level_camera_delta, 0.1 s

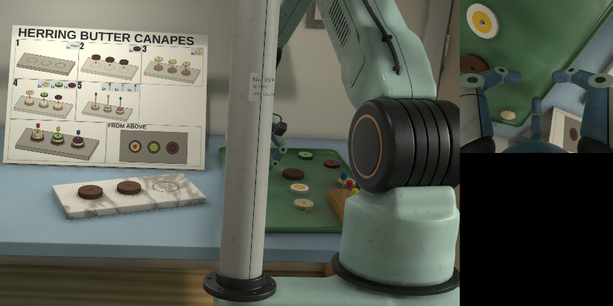R 77 570 1471, 0 100 -1, -100 0 -9, 53, tips 0 -34 135, 30 18 135, -30 17 135. Base. Camera 604, 2 34 94, 100 -7 0

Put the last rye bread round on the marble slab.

R546502520500500499501t500500499i500500500m499500500
